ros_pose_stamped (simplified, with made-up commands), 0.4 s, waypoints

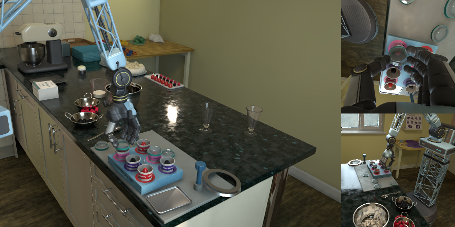R 591 -147 133, 4 -1 -100, 100 -9 4, 42, tips 0 -32 175, 30 29 177, 0 33 178, -30 28 177. Camera -228 -998 782, 73 55 -41, 61 -79 5
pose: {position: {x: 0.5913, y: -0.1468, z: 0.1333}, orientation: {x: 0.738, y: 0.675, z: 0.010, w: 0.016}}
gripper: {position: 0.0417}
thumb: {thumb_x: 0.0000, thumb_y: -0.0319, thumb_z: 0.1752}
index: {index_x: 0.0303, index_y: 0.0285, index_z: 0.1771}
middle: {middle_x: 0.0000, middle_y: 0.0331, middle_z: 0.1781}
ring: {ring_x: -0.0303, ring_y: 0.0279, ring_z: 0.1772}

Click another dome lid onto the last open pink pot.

pose: {position: {x: 0.5900, y: -0.1464, z: 0.1234}, orientation: {x: 0.738, y: 0.675, z: 0.009, w: 0.016}}
gripper: {position: 0.0264}
thumb: {thumb_x: 0.0000, thumb_y: -0.0291, thumb_z: 0.1749}
index: {index_x: 0.0303, index_y: 0.0287, index_z: 0.1769}
middle: {middle_x: 0.0000, middle_y: 0.0275, middle_z: 0.1769}
ring: {ring_x: -0.0303, ring_y: 0.0283, ring_z: 0.1771}
